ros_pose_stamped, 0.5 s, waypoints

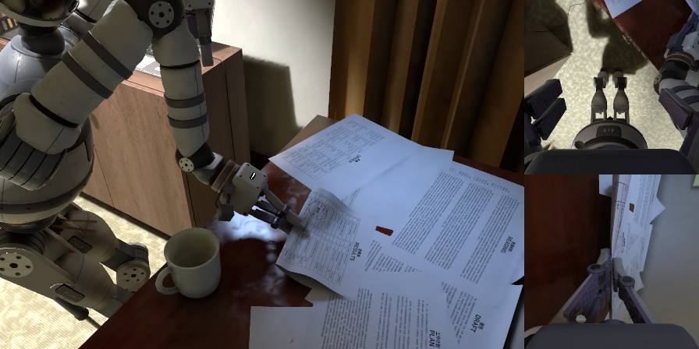R 460 -267 35, 73 -48 -49, 41 -27 87, 1. L 343 -11 283, 0 0 -100, 0 -100 0, 120. Camera 296 -875 668, 13 77 -63, 98 -20 -4
right_pose: {position: {x: 0.4601, y: -0.2675, z: 0.0345}, orientation: {x: 0.761, y: 0.409, z: 0.241, w: 0.442}}
right_gripper: {position: 0.0015}
left_pose: {position: {x: 0.3433, y: -0.0107, z: 0.2832}, orientation: {x: 1.000, y: 0.000, z: 0.000, w: 0.000}}
left_gripper: {position: 0.1200}

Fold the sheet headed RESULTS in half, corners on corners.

right_pose: {position: {x: 0.4592, y: -0.2670, z: 0.0331}, orientation: {x: 0.761, y: 0.409, z: 0.242, w: 0.442}}
right_gripper: {position: 0.0196}
left_pose: {position: {x: 0.3433, y: -0.0107, z: 0.2830}, orientation: {x: 1.000, y: 0.000, z: 0.000, w: 0.000}}
